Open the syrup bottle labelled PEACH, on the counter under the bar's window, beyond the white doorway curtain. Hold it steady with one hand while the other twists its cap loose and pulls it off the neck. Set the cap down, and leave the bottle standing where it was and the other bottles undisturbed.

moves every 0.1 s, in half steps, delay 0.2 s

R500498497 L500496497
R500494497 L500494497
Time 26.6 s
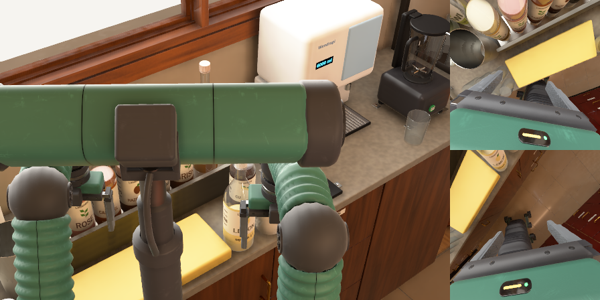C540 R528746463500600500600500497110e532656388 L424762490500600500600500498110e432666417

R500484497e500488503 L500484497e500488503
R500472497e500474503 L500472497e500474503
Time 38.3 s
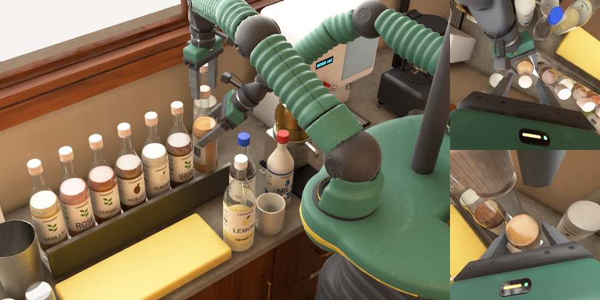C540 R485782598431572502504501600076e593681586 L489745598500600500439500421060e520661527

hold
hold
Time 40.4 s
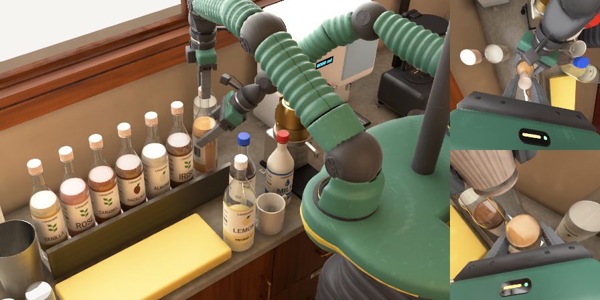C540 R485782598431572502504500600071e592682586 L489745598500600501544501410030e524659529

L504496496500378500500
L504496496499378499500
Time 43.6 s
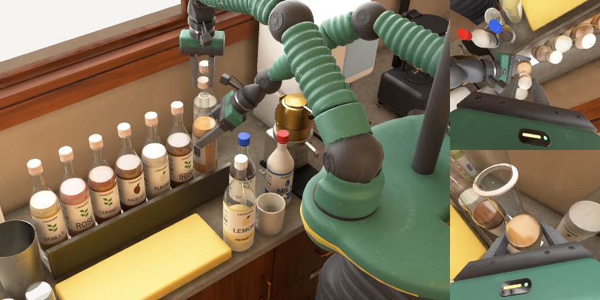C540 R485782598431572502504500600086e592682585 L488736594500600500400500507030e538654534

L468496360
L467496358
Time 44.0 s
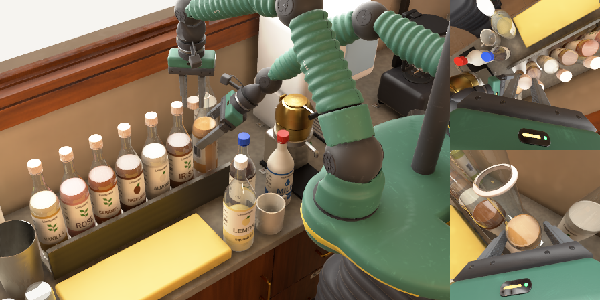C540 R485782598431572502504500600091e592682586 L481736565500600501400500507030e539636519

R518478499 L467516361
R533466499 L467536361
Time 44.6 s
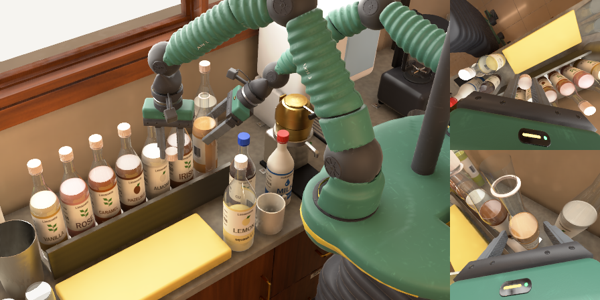C540 R493774598431572503504500600091e599669588 L470747522501600500400501507030e529632507

R571410498 L497626477
R566406496 L500624494
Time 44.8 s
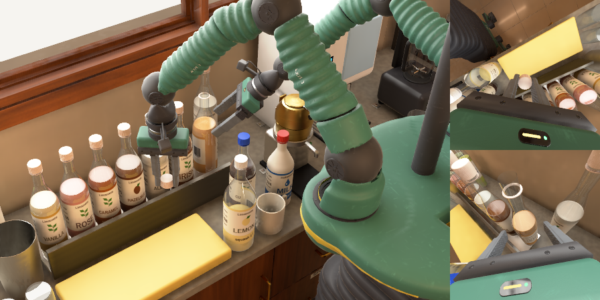C540 R498768598431572503504500600091e602665588 L468757516501600500400501507030e525635507

R555414496 L503624503
R542430497 L503624503
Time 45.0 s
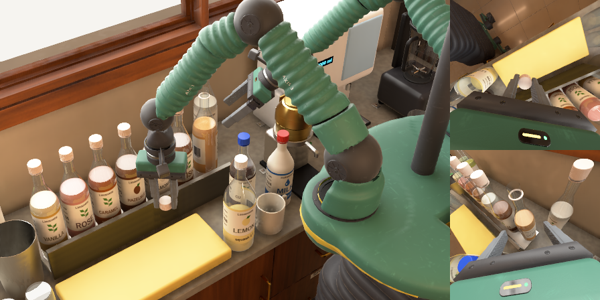C540 R505760597431572503504500600091e609656588 L468771512501600500400501507030e517642509

R525454497 L501620504
R511474497 L501610504
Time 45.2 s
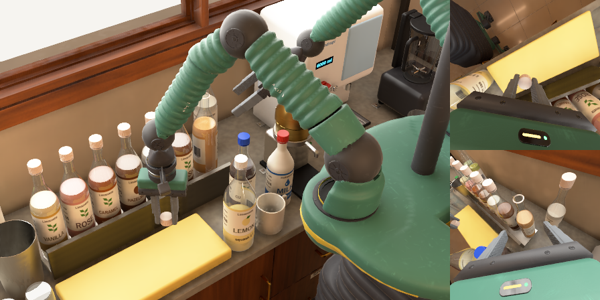C540 R513749597431572503504500600091e618645586 L468788512501600499400501507030e508656511

R504488499 L501584504
L501558504
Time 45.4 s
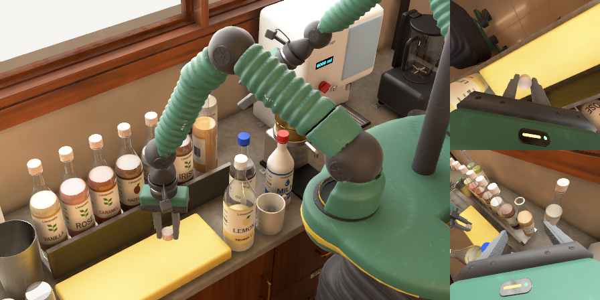C540 R514745597431572503504500600091e620644586 L468797512501600499400501507030e505660511

L503534503
L504520501
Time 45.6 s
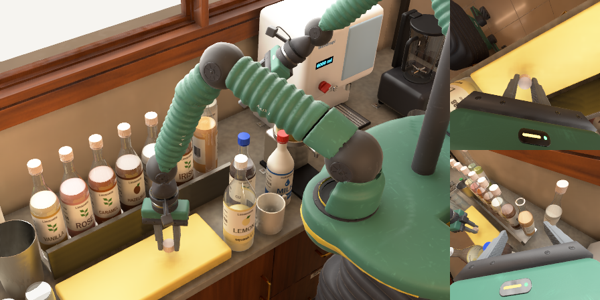C540 R514744597431572503504500600091e621644585 L467809512501600499400501507030e501671511

L504508501
L504502501
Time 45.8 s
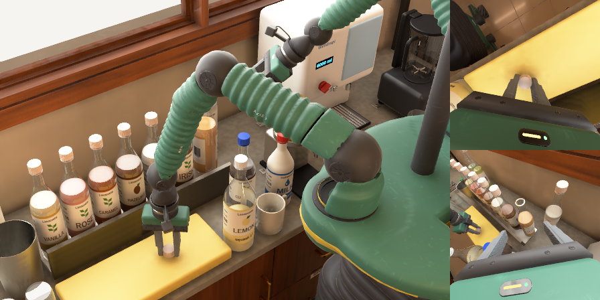C540 R514744597431572502504500600091e621644585 L467812512500600500400500507030e500673511

hold
hold
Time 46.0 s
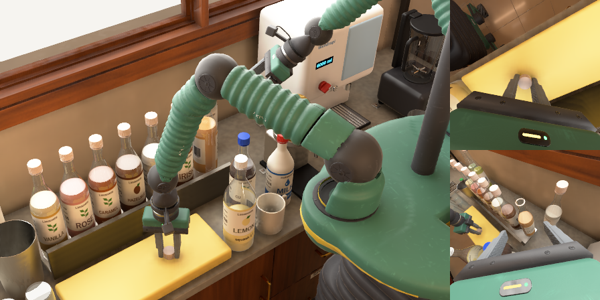C540 R515744597431572502504500600091e621644586 L467813512500600500400500507030e500673511

R501498499
L501500501500500500515
hold
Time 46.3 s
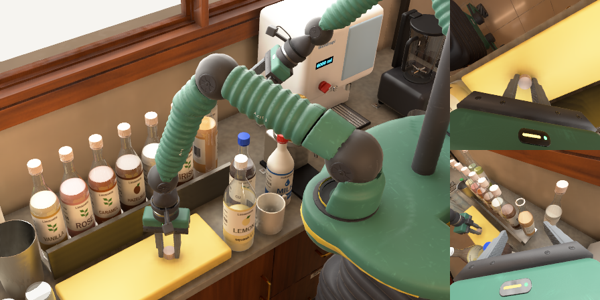C540 R515744597431572502504500600091e621644586 L467813512500600500400500507030e500673511

hold
hold
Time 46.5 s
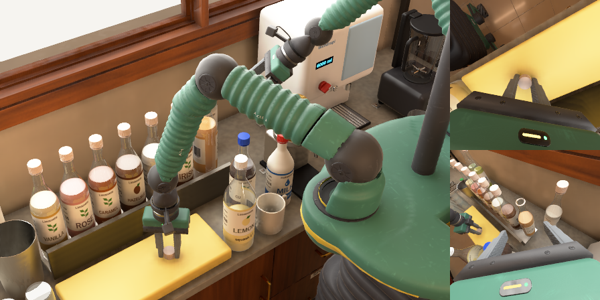C540 R515744597431572502504500600091e621644586 L467813513501600500400501507044e500674511

L503496500501500501515
L503490500
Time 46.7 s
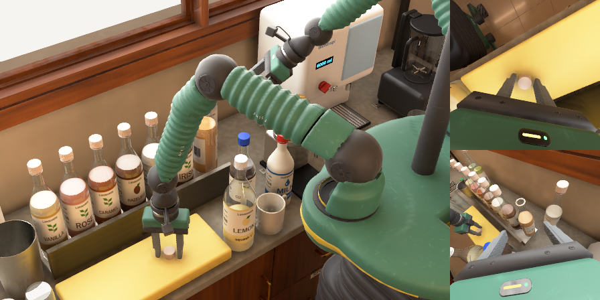C540 R515744597431572502504500600091e621644585 L467813513500600500400501507045e500674511

L503480500
L504458499
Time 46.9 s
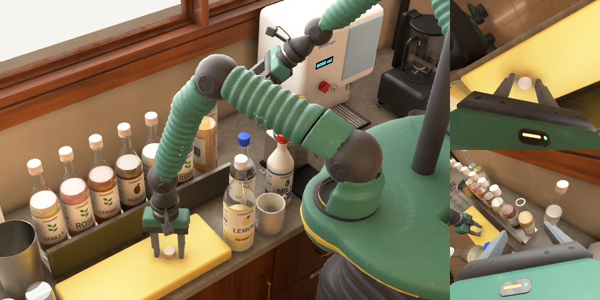C540 R515744597431572502504500600091e621644585 L467813513500600500400500507060e500673510

L506434497
L507410493
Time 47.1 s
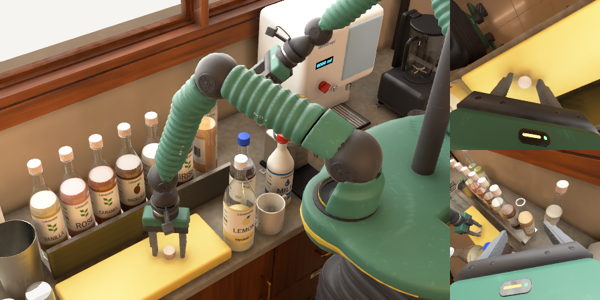C540 R514744597431572502504500600091e621644585 L467811513500600500400500507060e501670510

L514400486
L524406470
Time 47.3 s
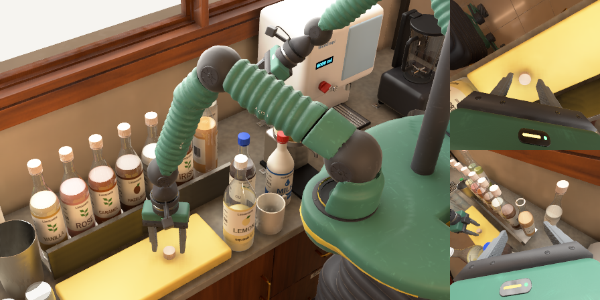C540 R514744597431572502504500600091e621644586 L467803513500600501400500507060e504662510

L531420461
L528446466
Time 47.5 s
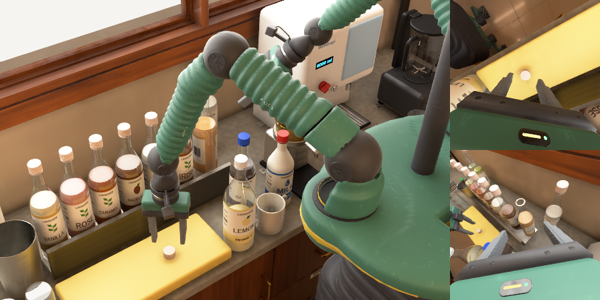C540 R514744597431572502504500600091e621644586 L469793511499600501400499507060e508653508

L519470476
L509488489
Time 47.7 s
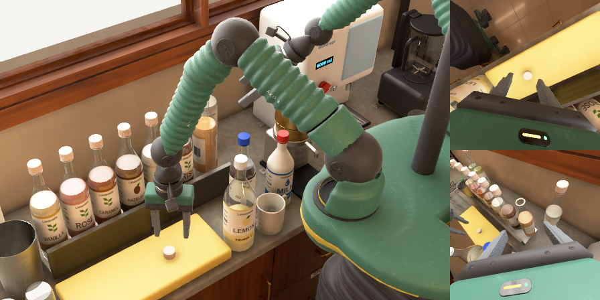C540 R515744597431572502504500600091e621644586 L471787508499600501400499507060e509650506

R501498501
L503498500
